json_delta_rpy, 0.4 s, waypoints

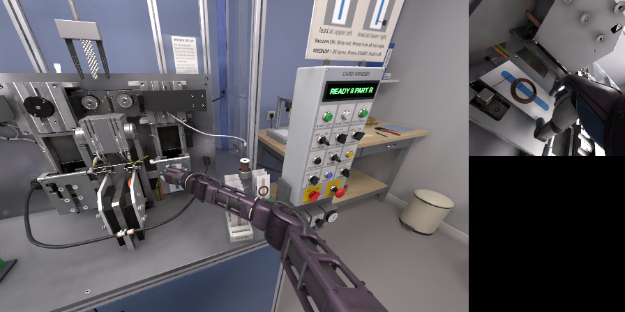R 754 -3 162, 100 -5 0, 5 100 1, 31, tips 12 10 94, 12 69 94, 6 37 55, -8 35 49, -18 34 44. Base. Head -20 26. Camera 137 -33 496, 85 -31 -44, -34 -94 0

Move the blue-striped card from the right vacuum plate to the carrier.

{"arm": {"position": {"x": -1.9, "y": -0.4, "z": 0.2}, "rotation": {"roll": 0.1, "pitch": 0.1, "yaw": -2.2}, "grip": 0.20, "thumb": {"thumb_x": 0.3, "thumb_y": 3.6, "thumb_z": -0.5}, "index": {"index_x": 1.2, "index_y": -3.4, "index_z": -0.2}, "middle": {"middle_x": 0.0, "middle_y": 0.9, "middle_z": -1.9}, "ring": {"ring_x": -0.1, "ring_y": 0.5, "ring_z": -1.0}, "little": {"little_x": 0.0, "little_y": 1.0, "little_z": -0.9}}}
